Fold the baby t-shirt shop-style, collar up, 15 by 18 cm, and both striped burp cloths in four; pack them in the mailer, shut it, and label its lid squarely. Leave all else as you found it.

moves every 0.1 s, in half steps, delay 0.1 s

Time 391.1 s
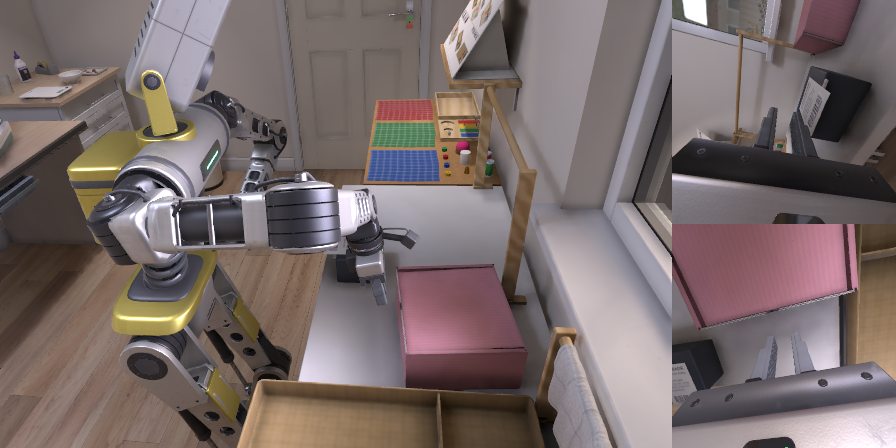C533 R514665437519598499496500400021e487577377 L482671508599501489499600500020e445631574

L484554499
L500542500
L511528499
L511514499
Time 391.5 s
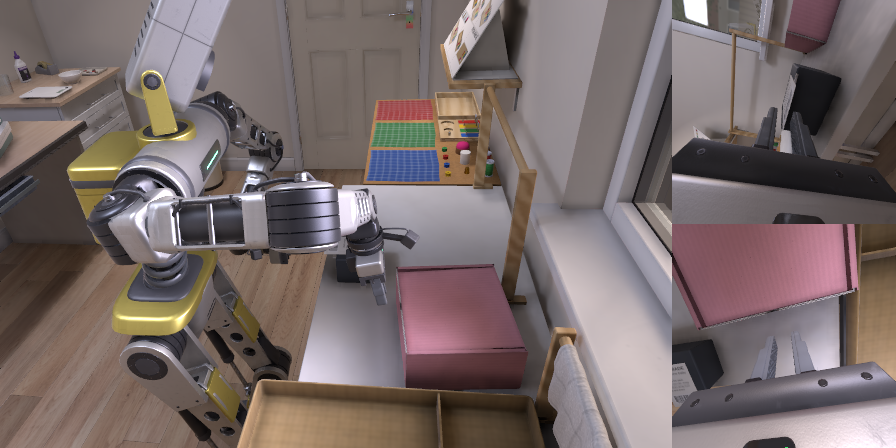C533 R514666437519598499496500400021e487577377 L480681508599500489500600500020e442639570

hold
L500500500
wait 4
L498500501
hold
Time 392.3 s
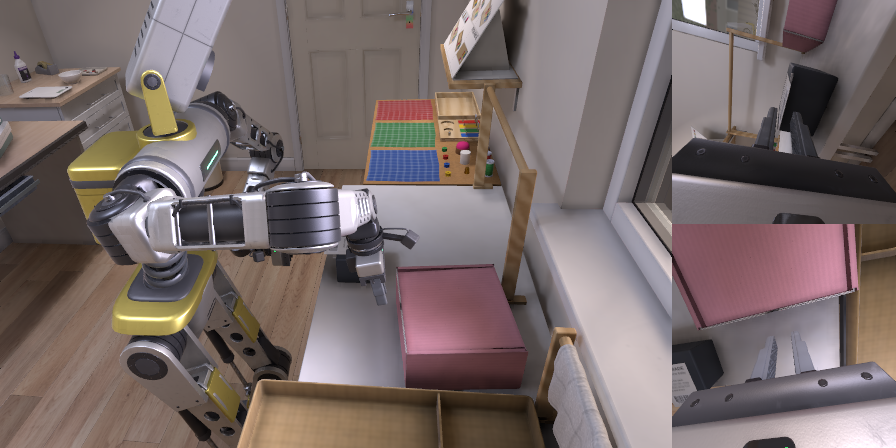C533 R514666437519598499496500400021e487577377 L480681508599500489500600500020e442639570

hold
hold
L502500499
L505500497
L510498497
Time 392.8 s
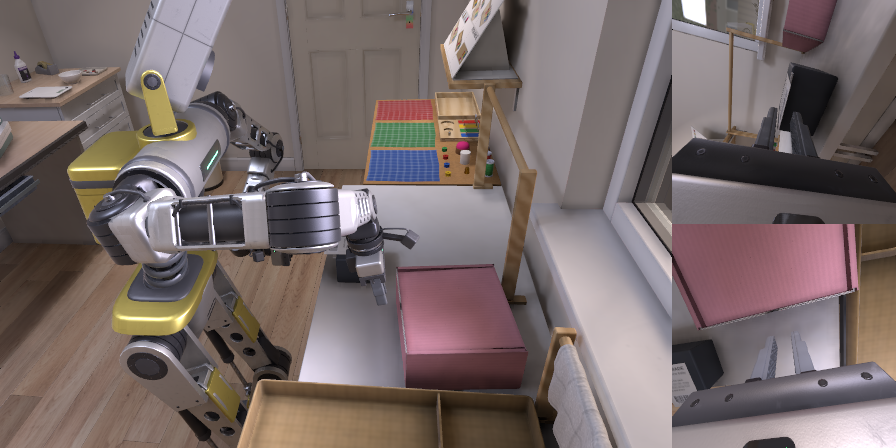C533 R514666437519598499496500400021e487577377 L480682508599500489500600500020e442639570

L513498498
L515498499
L516500496502500499500
L516500496
